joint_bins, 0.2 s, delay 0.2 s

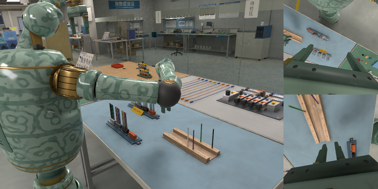R joints 79 57 -72 101 -138 117 106, 482 -318 983, 0 0 -100, -97 23 0, 26. L joints 152 25 -93 89 -93 141 -162, 333 103 1369, 0 0 -100, 0 100 0, 110. Torso joints 340. Base. Camera -286 -863 1405, 70 63 -34, 66 -75 -6

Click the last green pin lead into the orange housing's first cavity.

133 129 126 96 131 123 99 59 128 128 128 128 128 128 128 255 128 128 128 128
